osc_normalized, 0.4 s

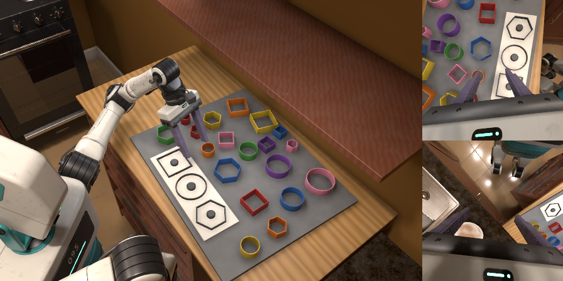R 417 -139 1173, 0 0 -100, 0 100 0, 128. L 337 428 997, 33 -18 -93, -47 -88 0, 72. Base. Camera 553 -322 1911, -14 64 -75, 98 21 0

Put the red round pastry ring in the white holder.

[0.000, 0.000, 0.000, 0.000, 0.000, 0.000, -1.00, -0.207, 0.447, -0.104, -0.001, -0.014, 0.146, 0.28, 0.000, 0.000, 0.000]
